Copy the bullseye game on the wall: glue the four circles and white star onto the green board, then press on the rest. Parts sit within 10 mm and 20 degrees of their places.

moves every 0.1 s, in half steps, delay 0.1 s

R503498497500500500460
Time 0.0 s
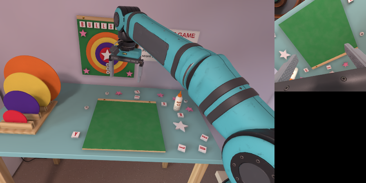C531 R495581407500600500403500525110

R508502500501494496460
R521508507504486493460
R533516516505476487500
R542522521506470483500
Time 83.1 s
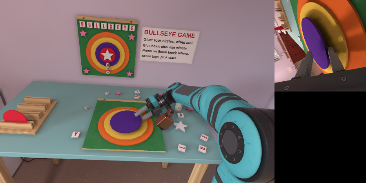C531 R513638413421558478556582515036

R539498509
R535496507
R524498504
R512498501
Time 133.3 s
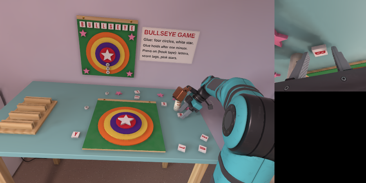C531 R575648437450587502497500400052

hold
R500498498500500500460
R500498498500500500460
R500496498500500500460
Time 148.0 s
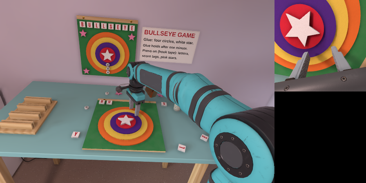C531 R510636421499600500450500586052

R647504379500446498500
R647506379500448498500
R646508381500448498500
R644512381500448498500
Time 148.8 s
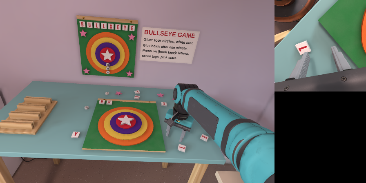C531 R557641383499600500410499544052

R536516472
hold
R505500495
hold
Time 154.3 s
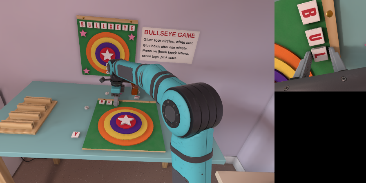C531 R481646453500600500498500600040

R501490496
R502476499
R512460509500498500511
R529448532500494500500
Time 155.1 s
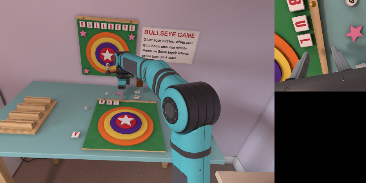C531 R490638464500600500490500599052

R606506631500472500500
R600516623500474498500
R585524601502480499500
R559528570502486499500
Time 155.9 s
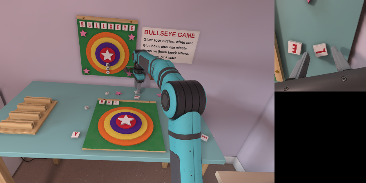C531 R512644493500600499469501595052

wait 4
R503494497
hold
hold
hold
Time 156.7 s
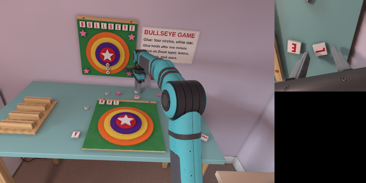C531 R513644493500600500469500595052

R500498498
hold
R500500498
R500508498
R503520497
R503526497
R503528497
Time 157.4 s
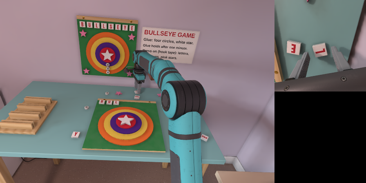C531 R513645493500600500469500595052

R500518498
R500508498
hold
hold
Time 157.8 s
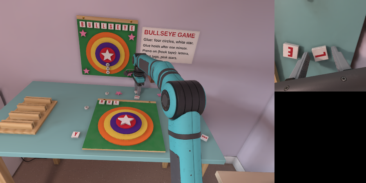C531 R513649493500600500469500595052

R500496498500500500460
R500496498500500500460
R500496498500500500460
R502498499500500500490
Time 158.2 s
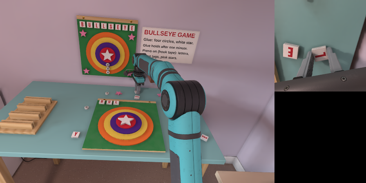C531 R513649493500600500469500595031

R502498499500500500490
R502498499500500500490
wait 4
R501480496
R500462492500496500500
R498438475502482500500
R494426449502462500500
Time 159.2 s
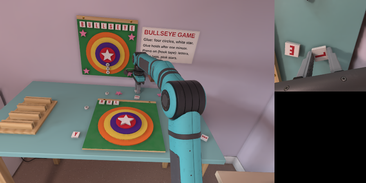C531 R513646492500600499468501595031

R491428411500432500500
R486440381500406500500
R478454369500388500500
R473464372500382500500
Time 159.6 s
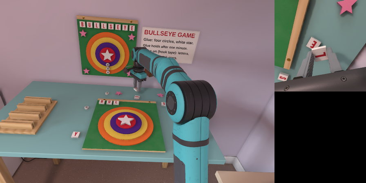C531 R511636478500600500434500576031

R464470395500380500500
R456474419498378500500
R447478446498378501500
R444484466498378501500
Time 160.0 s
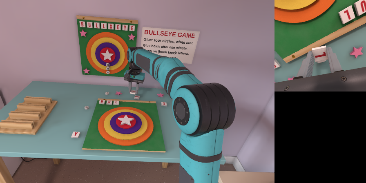C531 R505631462501600501401501516031

R450494478500380502500
R457502481500380502500
R467512482500380502500
R476520480500378500500
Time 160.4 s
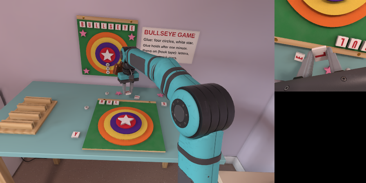C531 R496630458500600500414500450031

R482528479500378500500
R487534478500380500500
R490542481500392502500
R491548486500408502500
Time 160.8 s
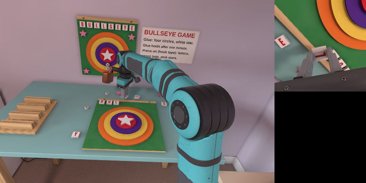C531 R493636455500600500466501406031

R495550488500436502500
R498546493500464500500
R501536494
R501524496500496500500
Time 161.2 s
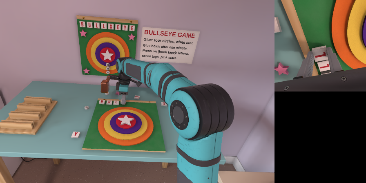C531 R492644453500600500501500400031

hold
hold
R500502498
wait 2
R500502498500500500510
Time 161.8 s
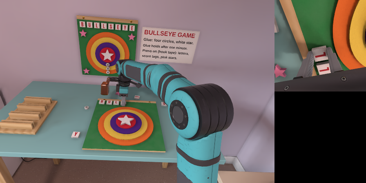C531 R492646453500600500502500400031

hold
hold
hold
R502490499
R502476499
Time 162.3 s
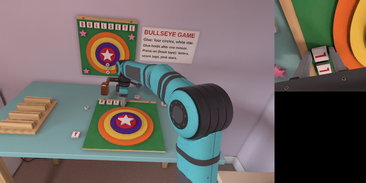C531 R492646453500600500502500400041

R516462500500502500511
R540452504500502498500
R580454509501504494500
R619462517502504490500
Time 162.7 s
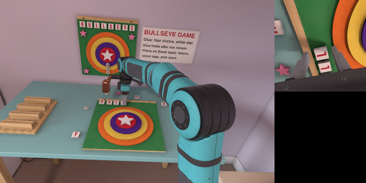C531 R495641454501600500501500400052

R650476518501506488500
R666488522501506486500
R671498523499506485500
R673502524499506485500
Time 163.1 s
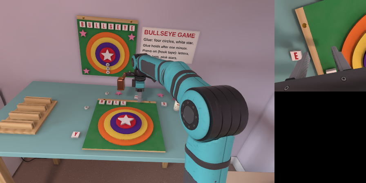C531 R519638457507600501498501400052

R668508520499506485500
R658516518499506485500
R630522515499504487500
R592526510
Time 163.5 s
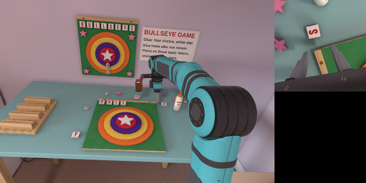C531 R546640461514599500495500400052

R552524506499502494500
R524514502
hold
hold
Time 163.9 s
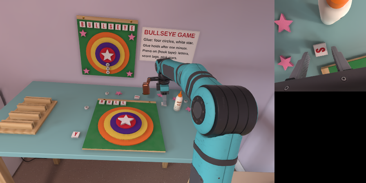C531 R555643462517599499494500400052

hold
hold
R503510497
R503520497
R503530497
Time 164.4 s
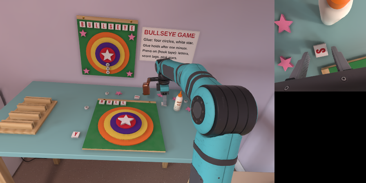C531 R555644462518598499494500400052

R501528496
R501520496
hold
hold
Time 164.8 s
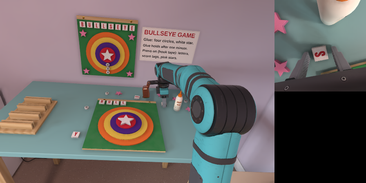C531 R555649462518598499494500400052

hold
R502496499500500502460
R502496499500500502460
R502496499500500500463
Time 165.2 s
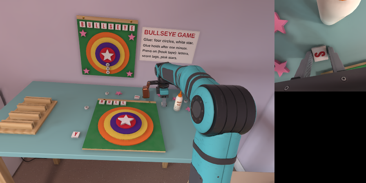C531 R555649462517598499494500400031

R500498498
hold
hold
hold
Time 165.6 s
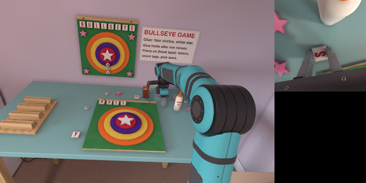C531 R555649462518598499494500400031

R500482498
R497468497
R477448494
R449442490500498500500
R407448484500496500500
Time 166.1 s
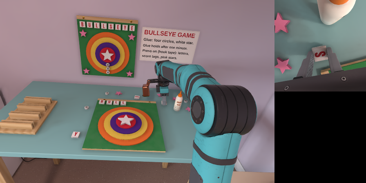C531 R554645462517598499494500400031

R374460478500494500500
R350476474500492502500
R341488470500492502500
R340498472500492502500
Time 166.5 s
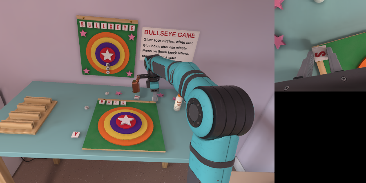C531 R536638459518598499497500400031

R347508471
R368518476500494502500
R398528481
R437532487
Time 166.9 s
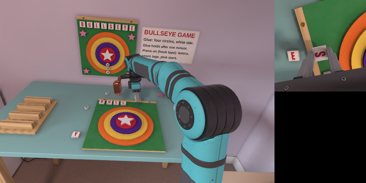C531 R511639455518598500500500400031

R469534492
R489526495
R499520498502498500500
R500510498
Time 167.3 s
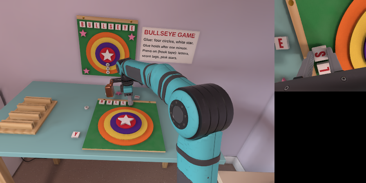C531 R502645453517599500501500400031

hold
R500502498500500500500
hold
hold
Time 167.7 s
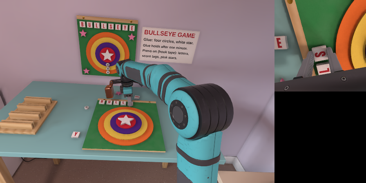C531 R502646453517599500502500400031

R502502499500500500510
hold
hold
hold
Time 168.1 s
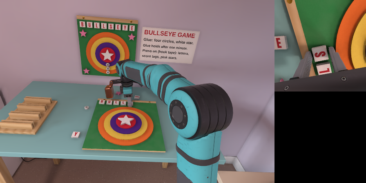C531 R502646453517599500502500400041

R502498499
R502486499
R502472499502504500500
R505460505504516501500
R507454512505534503511
R514460526509560506500
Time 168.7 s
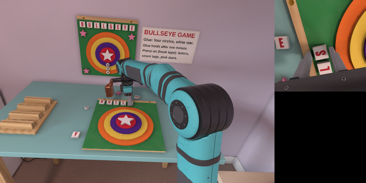C531 R502643454517599501500501400041

R518470537510582509500
R523482543512598509500
R524490547512606509500
R523496549512610511500
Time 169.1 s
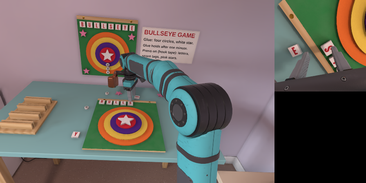C531 R505638459513599499460505408052

R523498549512612511500
R523504549510612511500
R523508549508612508500
R522514546506606510500
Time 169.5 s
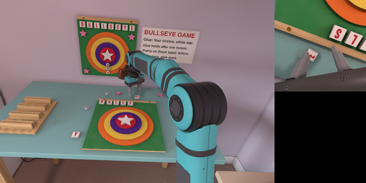C531 R509638468506600499413505450052

R521518542504596507500
R517524531504572507500
R512524519503548505500
R506516508501524502500
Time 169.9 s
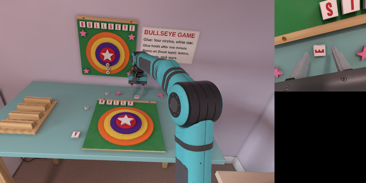C531 R512641475501600499400501504052

hold
hold
hold
hold
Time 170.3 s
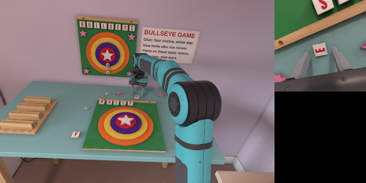C531 R512644476500600500401500515052

R502508499502502500500
R502520499
R502528499
R502528499
R500518498
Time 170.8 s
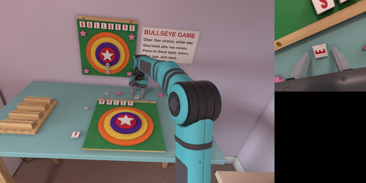C531 R513647476500600500401500516052

hold
hold
hold
R503496497500500500460
R503496497500500500460
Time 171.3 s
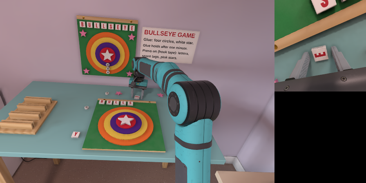C531 R512649476500600501401500516052

R502496499500500500460
R500496498500500500469
hold
hold
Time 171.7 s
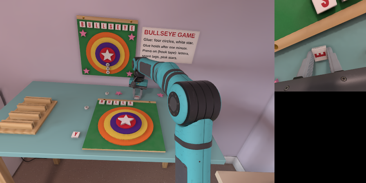C531 R513649476500600500401500516031

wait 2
R500482498
R501466496500496500500
R502450490500482500500
R502446482500462500500
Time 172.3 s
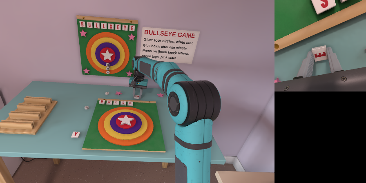C531 R512647476500600500401500515031

R502452467500434500500
R502460457500410500500
R502472449500394500500
R503482447500386502500
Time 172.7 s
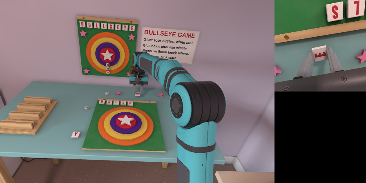C531 R513640472500600500401500484031

R503492445500384502500
R503496445500382502500
R502502443500382500500
R501506445500384500500
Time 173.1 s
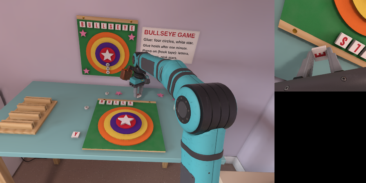C531 R513638464500600500431500427031

R502516449500394500500
R502522457498410500500
R503530472498438500500
R502532484500466500500
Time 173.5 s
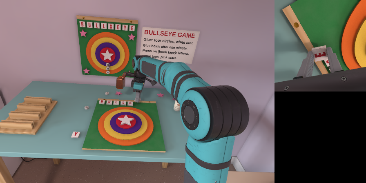C531 R513640455500600500487500401031

R502528492500486500500
R501522496
hold
R500504498
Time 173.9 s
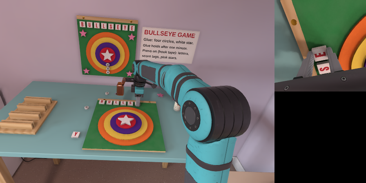C531 R513646454500600500502500400031

hold
hold
R500502498500500500510
hold
hold
